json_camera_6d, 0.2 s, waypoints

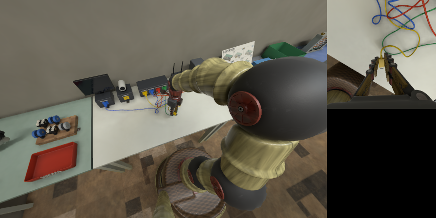R 67 22 772, 1 55 84, 50 -73 47, 18. Base. Camera 749, 0 -54 -84
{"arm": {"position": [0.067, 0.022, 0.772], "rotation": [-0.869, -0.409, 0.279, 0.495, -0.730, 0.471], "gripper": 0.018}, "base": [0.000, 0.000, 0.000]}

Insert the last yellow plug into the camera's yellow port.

{"arm": {"position": [0.029, 0.015, 0.774], "rotation": [-0.975, -0.184, 0.125, 0.223, -0.818, 0.531], "gripper": 0.010}, "base": [0.000, 0.000, 0.000]}
